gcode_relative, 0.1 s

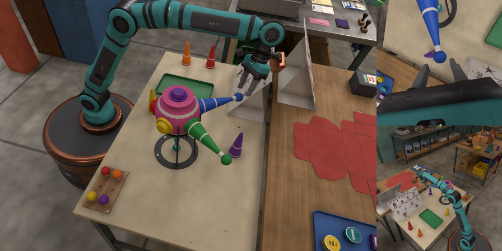R 661 -531 291, -31 -16 -94, -2 99 -17, 51. Base. Camera 179 -1126 928, 25 59 -77, 94 -33 6

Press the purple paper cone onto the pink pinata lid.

G91 G1 X6.4 Y-17.6 Z-8.2 A0.4 B-3.2 C-1.0 S56.0
